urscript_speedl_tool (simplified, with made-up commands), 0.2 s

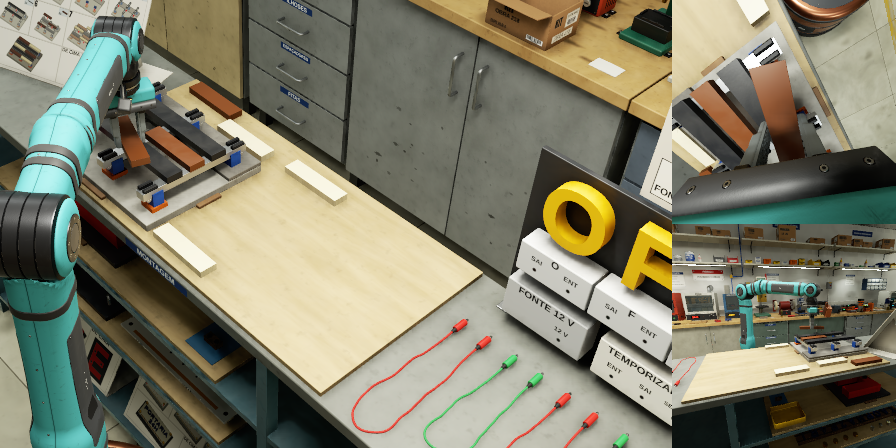R -356 1118 1504, 1 100 0, -90 1 -43, 37. Camera 2119, 3 66 75, 100 -5 0

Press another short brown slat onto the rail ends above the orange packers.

speedl(in_tool([-0.204, 0.107, 0.011, 0.01, -0.01, -0.44]), a=5)
rq_move(192)
